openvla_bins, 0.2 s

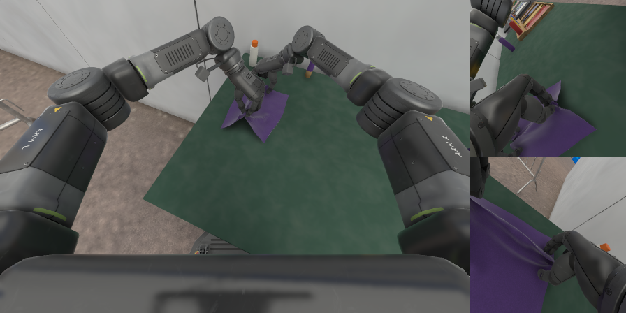R 105 -267 697, -3 45 89, -89 -42 18, 42, tips 15 19 124, 23 75 125, 7 75 125, -10 40 66, -21 39 59. L 41 -143 575, 0 47 89, -89 -41 22, 0, tips 16 -35 123, 21 -49 125, 6 -44 124, -10 -43 56, -22 -42 51. Base. Head 0 57. Camera 1314, 0 -47 -89

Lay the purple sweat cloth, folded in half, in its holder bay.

130 129 130 128 128 128 112 128 128 128 128 128 128 128 128 128 128 128 128 128 128 128 128 128 128 128 128 128 0 128 128 128 128 128 128 128 128 128 128 128 128 128 128 128 128 128 128 128 128
